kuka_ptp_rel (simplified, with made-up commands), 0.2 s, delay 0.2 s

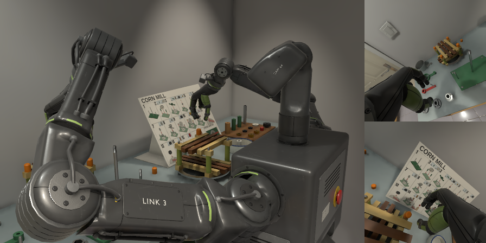R joints 111 66 -87 88 80 -81 28, 536 -411 191, -1 0 -100, 99 -12 -1, 32, tips 15 23 124, 24 70 126, 7 70 125, -10 40 66, -21 39 59. L joints 131 64 -78 111 95 -106 52, 385 293 307, -1 0 -100, -100 -10 0, 32, tips 15 -23 124, 24 -71 125, 7 -70 125, -10 -40 66, -21 -39 60. Torso joints 260. Base. Camera -232 742 545, 58 -77 -26, -80 -59 -2

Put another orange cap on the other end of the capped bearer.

R: PTP_REL {A1 -0.88, A2 5.81, A3 0.03, A4 2.92, A5 -5.56, A6 -3.14, A7 8.35}
R: GRIP(31.9)
